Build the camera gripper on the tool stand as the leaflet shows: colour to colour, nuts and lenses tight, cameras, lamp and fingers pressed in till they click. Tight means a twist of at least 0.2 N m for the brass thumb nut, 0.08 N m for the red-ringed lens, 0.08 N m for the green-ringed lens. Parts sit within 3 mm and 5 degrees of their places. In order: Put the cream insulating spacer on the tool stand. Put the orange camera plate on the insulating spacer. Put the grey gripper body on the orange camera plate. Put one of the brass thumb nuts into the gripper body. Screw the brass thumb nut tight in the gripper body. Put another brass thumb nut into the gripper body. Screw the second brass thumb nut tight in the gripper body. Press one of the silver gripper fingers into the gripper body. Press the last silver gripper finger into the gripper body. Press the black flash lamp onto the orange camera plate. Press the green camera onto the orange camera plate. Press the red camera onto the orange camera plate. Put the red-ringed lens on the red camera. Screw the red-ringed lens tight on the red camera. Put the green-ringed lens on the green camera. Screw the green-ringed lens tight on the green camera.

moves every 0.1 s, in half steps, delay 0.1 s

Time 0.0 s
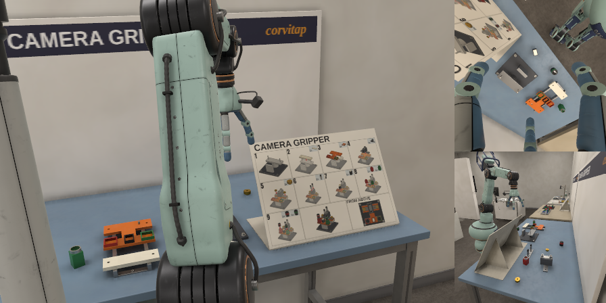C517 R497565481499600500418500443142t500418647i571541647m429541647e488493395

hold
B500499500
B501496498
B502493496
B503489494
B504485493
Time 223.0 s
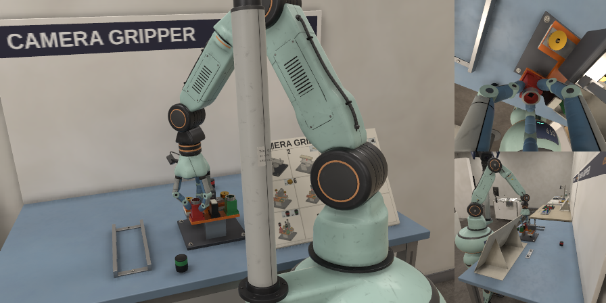C517 R476610491502600500595498530026t500482645i519511646m480512646e525484459

R500500500t500515493i473490485
hold
R500500500
hold
R500500500t500518491i468486480m531487481
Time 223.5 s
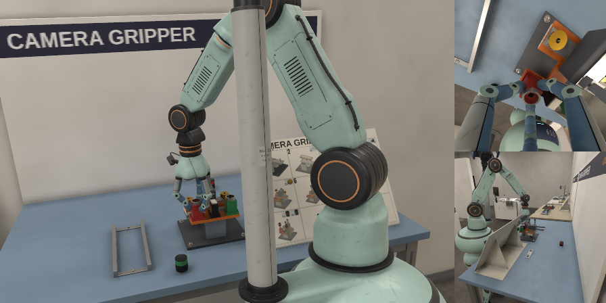C517 R475610491502600500595498530026t500482645i519511646m480512646e525484459

R500502500t500524486i462482471m538482473
R498504501499502498500t500525485i461481469m539482471
R498506501
R500506500i460481469
R502508499m539481471
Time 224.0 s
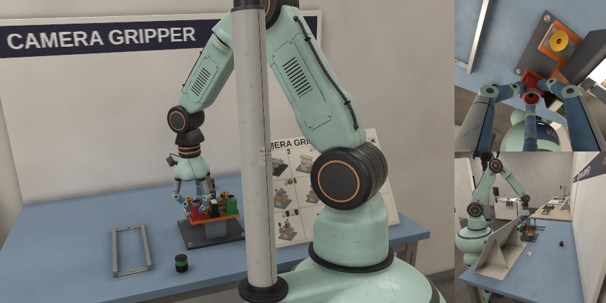C517 R475611491503600500596497529025t500483645i519511646m481512646e524485460

R502510499
R500514500
R500516500
R500518500
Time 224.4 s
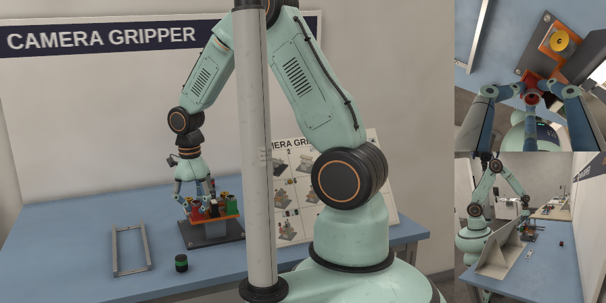C517 R475611491503600500596497529025t500483644i518512646m481512646e524485460

R502518499t500525484i464478471m536478472
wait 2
R500512500
R500506500
R500500500
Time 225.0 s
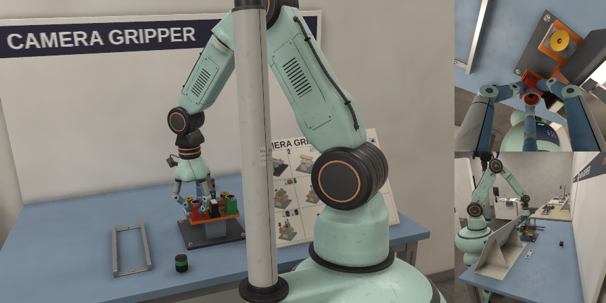C517 R475611491503600500596497529024t500483644i518511646m480511645e524485460

R500496500
R500494500
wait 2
R500496500t500514493i479488489m520489489
Rt500501500i499500500m501500500
Rt500498500i502501500m498501500
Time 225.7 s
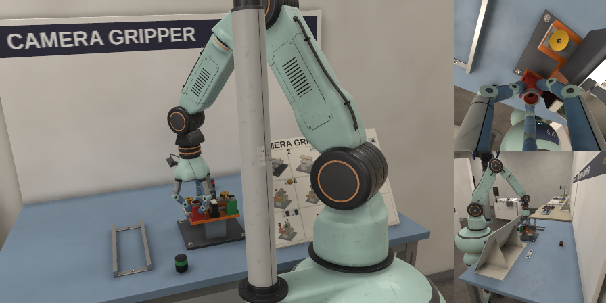C517 R475611491503600500596497529026t500482645i519511647m480511646e524485460

Rt500496500i503502500m497502500
Rt500489500i509505499m492505499
Rt500483501i514508500m487508500
Ri510506500m491506500
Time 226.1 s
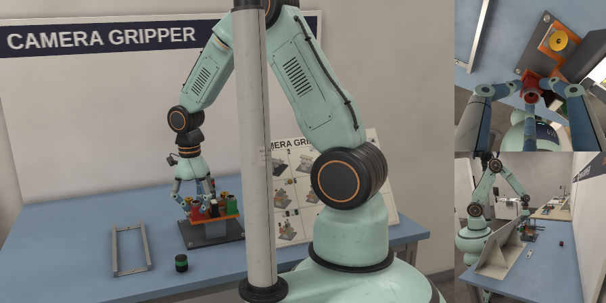C517 R475611491503600500596497529045t500471646i527515646m472515646e524485460

Rt500492501
hold
Ri502502500
hold
R500498500
R500494500i503503500
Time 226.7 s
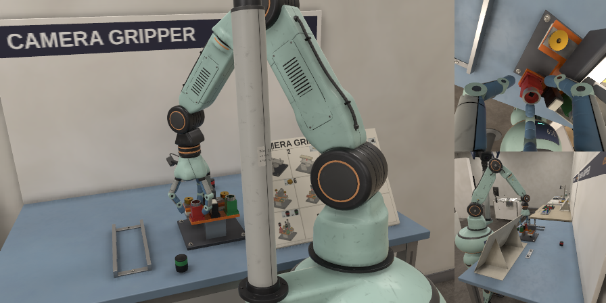C517 R475611491503600500596497529058t500463646i531517646m467519646e524485460

R500488500i503503501
R500476500
R502458499500498500500
R503438510500492500500i499500500
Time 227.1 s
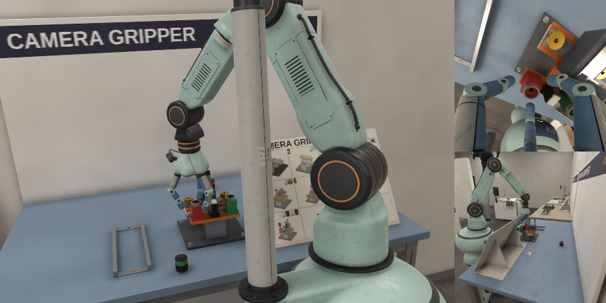C517 R475605491503600500595497530060t500463646i534520647m467519646e527483457

R500424525500482500500
R500420546502468499500i499499499
R504424567502452501500
R505440586502440501500
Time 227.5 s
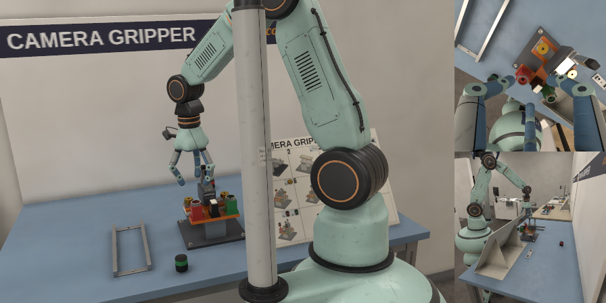C517 R476588501501600502585498552059t500463646i533519646m467519646e534480455

R504466600502430499500
R504486607502424499500
R505494609504422499500
R505502609506422500500
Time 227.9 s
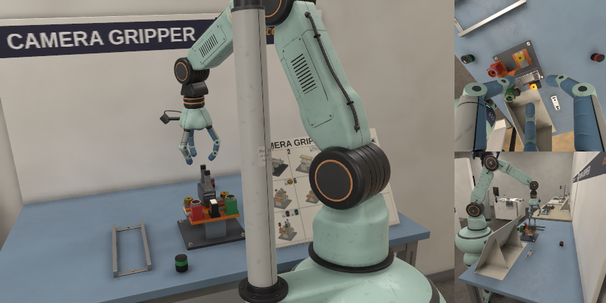C517 R476583524499600504545497589059t500463646i533519646m467519646e531484464

R506514606506424500500
R505532602508428498500
R505550596508432498500
R504562590506442498500
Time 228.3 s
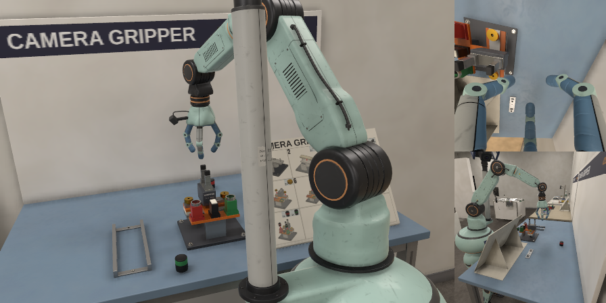C517 R477589546497600507491493599059t500463646i533519646m467519646e527493478

R503568588504458499500
R503568588504474499500
R504568590
R503566588
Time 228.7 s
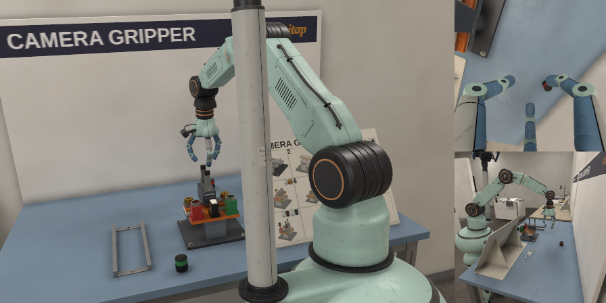C517 R478603566496600507470492595059t500463646i533519646m467519646e523509493

R503564586
R502560578
R502554568
R500546552
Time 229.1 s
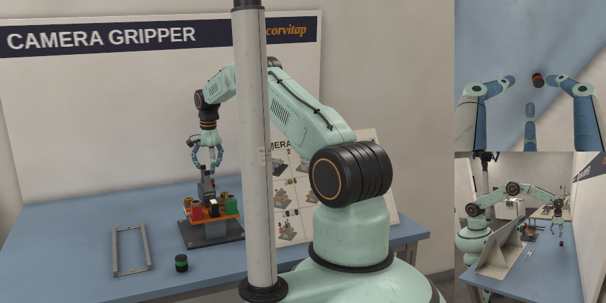C517 R479616583496600507470492595059t500463646i533519646m467519646e521530505

R500540539
R500530525
R499522511
R499512502
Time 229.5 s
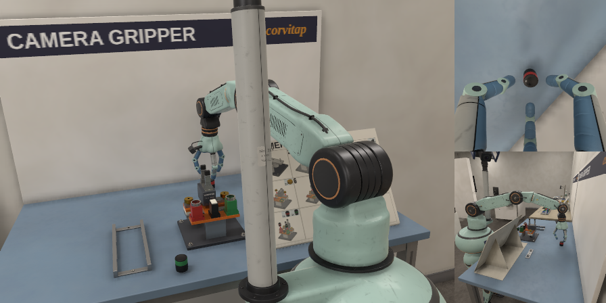C517 R479623589496600508470491595059t500463646i533519646m467519646e521542509

hold
R500502500
hold
hold
R498506501t500505500i496498500m504498500
